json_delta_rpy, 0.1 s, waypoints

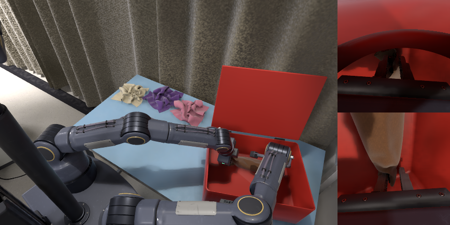R 651 -484 30, 46 -15 -87, 83 43 36, 24. L 560 -303 30, 42 -15 -90, 88 31 36, 24. Base. Camera -23 -434 868, 53 45 -72, 65 -76 0

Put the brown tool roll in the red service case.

{"right": {"position": {"x": -2.8, "y": -0.1, "z": 4.6}, "rotation": {"roll": -0.2, "pitch": 0.8, "yaw": 0.2}}, "left": {"position": {"x": -2.9, "y": -0.2, "z": 3.8}, "rotation": {"roll": -0.1, "pitch": 0.7, "yaw": 0.3}}, "base": {"forward": -0.1, "left": 0.0, "turn_left": 0.0}}
